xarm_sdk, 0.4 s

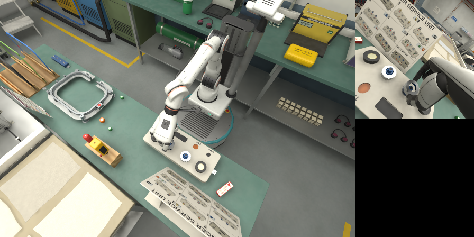R 663 74 106, 1 -1 -100, 98 19 1, 30, tips 21 31 177, 22 100 178, 9 64 89, -14 60 80, -31 59 72. Base. Camera 902 294 926, -41 -28 -87, -58 81 1
arm.set_servo_cartesian([663.3, 73.6, 105.9, 179.6, 0.5, 100.7])
arm.set_gripper_position(188)
arm.move_thumb(21.3, 30.9, 176.5)
arm.move_index(21.8, 100.4, 178.0)
arm.move_middle(9.3, 64.2, 88.9)
arm.move_ring(-14.0, 60.2, 80.0)
arm.move_little(-31.2, 59.4, 72.2)
base.move(0.0, 0.0, 0.0)

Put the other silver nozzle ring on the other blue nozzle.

arm.set_servo_cartesian([664.0, 74.3, 84.3, 179.4, 0.1, 96.9])
arm.set_gripper_position(92)
arm.move_thumb(22.4, 48.3, 173.3)
arm.move_index(23.6, 84.1, 175.0)
arm.move_middle(9.3, 64.2, 88.8)
arm.move_ring(-14.2, 60.6, 79.9)
arm.move_little(-30.7, 59.4, 72.0)
base.move(0.0, 0.1, 0.0)
